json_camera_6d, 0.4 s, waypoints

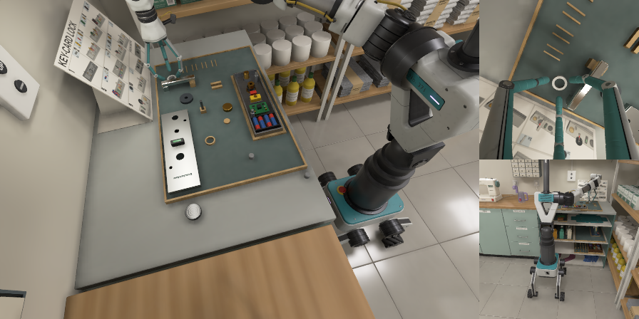R -265 -326 897, 7 53 84, 24 81 -53, 48, tips 0 -31 200, 27 15 199, -26 15 199. Base. Camera 1466, -7 -53 -84
{"arm": {"position": [-0.265, -0.326, 0.897], "rotation": [0.969, -0.238, 0.067, 0.237, 0.811, -0.535], "gripper": 0.048, "thumb": [0.000, -0.031, 0.200], "index": [0.027, 0.015, 0.199], "middle": [-0.026, 0.015, 0.199]}, "base": [0.000, 0.000, 0.000]}

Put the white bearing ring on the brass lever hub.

{"arm": {"position": [-0.263, -0.316, 0.911], "rotation": [0.969, -0.239, 0.067, 0.237, 0.811, -0.535], "gripper": 0.048, "thumb": [0.000, -0.030, 0.200], "index": [0.027, 0.015, 0.199], "middle": [-0.026, 0.015, 0.199]}, "base": [0.000, 0.000, 0.000]}
